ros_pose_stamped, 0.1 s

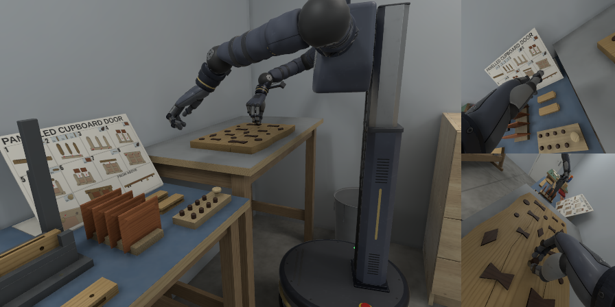R 390 -181 899, 2 6 -100, 26 96 7, 11, tips 15 34 124, 24 60 125, 7 60 125, -10 42 56, -22 42 51. L 467 385 972, 0 0 -100, -100 0 0, 0, tips 64 -96 80, 23 -81 105, 5 -84 111, -13 -78 106, -32 -69 91. Base. Camera 92 1173 1133, 30 -91 -27, -95 -30 -5
right_pose: {position: {x: 0.3899, y: -0.1815, z: 0.8989}, orientation: {x: 0.131, y: 0.991, z: 0.033, w: 0.005}}
right_gripper: {position: 0.0106}
right_thumb: {thumb_x: 0.0153, thumb_y: 0.0344, thumb_z: 0.1241}
right_index: {index_x: 0.0235, index_y: 0.0598, index_z: 0.1252}
right_middle: {middle_x: 0.0067, middle_y: 0.0602, middle_z: 0.1250}
right_ring: {ring_x: -0.0101, ring_y: 0.0421, ring_z: 0.0562}
right_little: {little_x: -0.0220, little_y: 0.0420, little_z: 0.0510}
left_pose: {position: {x: 0.4671, y: 0.3850, z: 0.9724}, orientation: {x: -0.707, y: 0.708, z: 0.001, w: 0.001}}
left_gripper: {position: 0.0000}
left_thumb: {thumb_x: 0.0642, thumb_y: -0.0960, thumb_z: 0.0797}
left_index: {index_x: 0.0232, index_y: -0.0806, index_z: 0.1048}
left_middle: {middle_x: 0.0045, middle_y: -0.0842, middle_z: 0.1108}
left_ring: {ring_x: -0.0134, ring_y: -0.0780, ring_z: 0.1059}
left_little: {little_x: -0.0315, little_y: -0.0686, little_z: 0.0911}
base: {forward: 0.0000, left: 0.0000, turn_left: 0.000}

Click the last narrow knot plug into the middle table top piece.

right_pose: {position: {x: 0.3900, y: -0.1815, z: 0.8965}, orientation: {x: 0.131, y: 0.991, z: 0.033, w: 0.004}}
right_gripper: {position: 0.0000}
right_thumb: {thumb_x: 0.0168, thumb_y: 0.0455, thumb_z: 0.1208}
right_index: {index_x: 0.0225, index_y: 0.0543, index_z: 0.1231}
right_middle: {middle_x: 0.0064, middle_y: 0.0550, middle_z: 0.1230}
right_ring: {ring_x: -0.0102, ring_y: 0.0423, ring_z: 0.0561}
right_little: {little_x: -0.0217, little_y: 0.0420, little_z: 0.0509}
left_pose: {position: {x: 0.4666, y: 0.3849, z: 0.9727}, orientation: {x: -0.707, y: 0.708, z: 0.000, w: 0.002}}
left_thumb: {thumb_x: 0.0636, thumb_y: -0.0965, thumb_z: 0.0792}
left_index: {index_x: 0.0233, index_y: -0.0805, index_z: 0.1048}
left_ring: {ring_x: -0.0134, ring_y: -0.0779, ring_z: 0.1059}
left_little: {little_x: -0.0316, little_y: -0.0692, little_z: 0.0917}
